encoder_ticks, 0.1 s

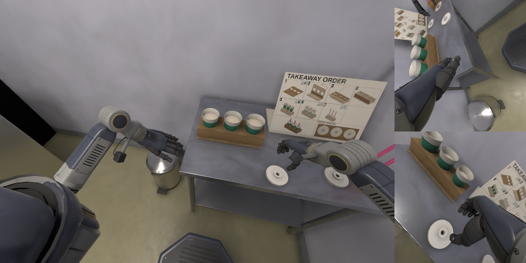R joints 74 68 -94 109 55 -58 20, 478 -249 117, 0 0 -100, 95 30 0, 57, tips 15 11 125, 21 83 125, 4 84 125, -13 85 122, -28 86 110. L joints 76 47 -77 109 67 -90 -56, 404 250 102, 11 22 -97, -25 95 19, 29, tips 56 -104 74, 27 -143 97, 5 -153 101, -18 -145 97, -40 -123 85. Torso joints 591. Base. Camera 107 16 648, 63 14 -77, 21 -98 0
2890,2817,978,3285,2676,1386,2278,57,15,11,125,21,83,125,4,84,125,-13,85,122,-28,86,110,2911,2578,1170,3286,2809,1026,1412,29,56,-104,74,27,-143,97,5,-153,101,-18,-145,97,-40,-123,85,591,0,0,2048

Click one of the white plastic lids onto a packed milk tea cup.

2937,2771,903,3270,2625,1445,2253,60,15,10,125,21,84,125,4,85,125,-13,85,122,-28,87,110,2911,2579,1170,3285,2808,1027,1411,29,56,-104,74,27,-143,98,5,-153,102,-17,-145,97,-40,-123,85,591,0,0,2048
